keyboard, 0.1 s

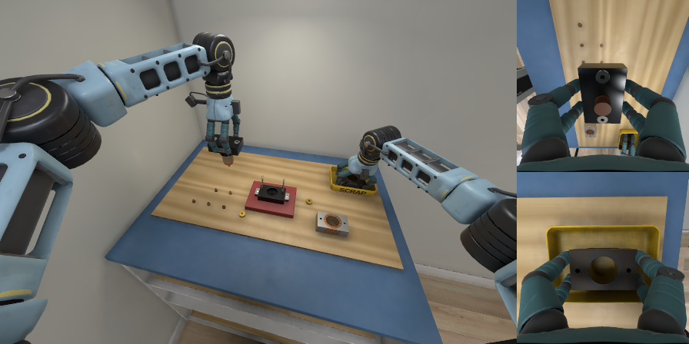R 345 488 502, 7 95 30, 97 0 -23, 81, tips 19 -48 131, 19 49 132, -19 49 132, -19 -48 131. L -93 299 460, 0 100 0, 23 0 97, 49, tips 19 32 130, 19 -33 131, -19 -33 131, -19 33 131. Base. Camera 1385, 0 67 74, 100 0 0

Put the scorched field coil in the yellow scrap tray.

R> x15 thumb 0 -8 2 index 0 10 4 middle 0 11 4 ring 0 -11 4 L> x15
